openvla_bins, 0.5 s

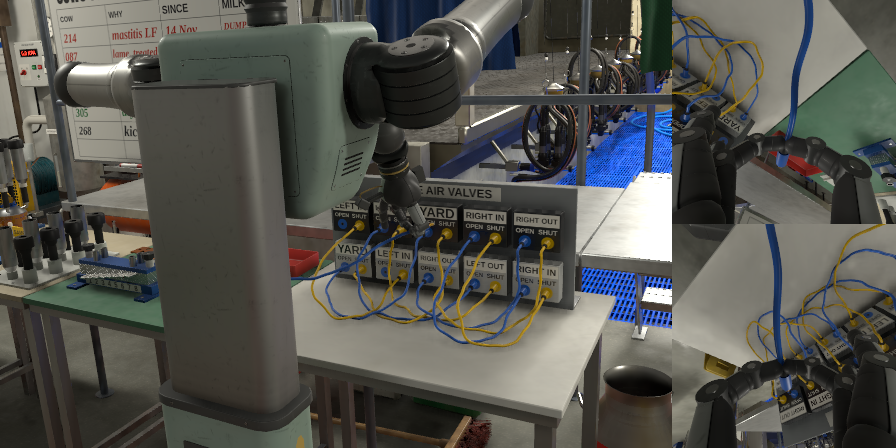R 157 17 1427, 28 80 53, -45 -37 81, 0, tips 0 -10 129, 23 77 145, 0 7 132, -23 77 145. L -178 -24 1622, 25 81 53, -96 29 0, 0, tips 0 10 128, 23 -78 145, 0 -5 131, -23 -78 145. Base. Camera 668, -6 -96 -27

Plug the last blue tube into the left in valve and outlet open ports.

131 163 137 128 128 128 0 128 128 128 128 128 128 128 128 128 128 128 128 130 163 138 128 128 128 1 128 128 128 128 128 128 128 128 128 128 128 128 128 128 128
